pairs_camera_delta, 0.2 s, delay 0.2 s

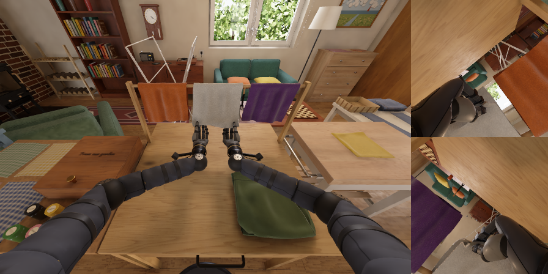R 145 -61 708, 1 -97 22, 0 22 97, 0, tips 16 37 125, 21 49 125, 7 49 126, -12 47 121, -27 49 109. L -42 -64 704, 0 -98 22, -1 -22 -98, 0, tips 16 -40 125, 21 -52 126, 6 -49 126, -12 -48 122, -28 -50 109. Base. Head 0 41. Camera 1438, 0 -75 -66

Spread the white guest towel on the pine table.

R: position x=+1 y=+5 z=-22 rotation rx=-1.6 ry=+0.0 rz=+0.0 thumb thumb_x=+4 thumb_y=+38 thumb_z=-20 index index_x=-3 index_y=-21 index_z=-11 middle middle_x=-2 middle_y=-12 middle_z=-7 ring ring_x=+0 ring_y=+0 ring_z=+0 little little_x=+0 little_y=+1 little_z=+0 | L: position x=-1 y=+5 z=-22 rotation rx=-1.7 ry=+0.0 rz=+0.0 thumb thumb_x=+5 thumb_y=-39 thumb_z=-21 index index_x=-2 index_y=+21 index_z=-10 middle middle_x=-2 middle_y=+12 middle_z=-7 ring ring_x=+0 ring_y=+0 ring_z=+0 little little_x=+0 little_y=+0 little_z=+0 | base forward=+0 left=+0 turn_left=+0.0
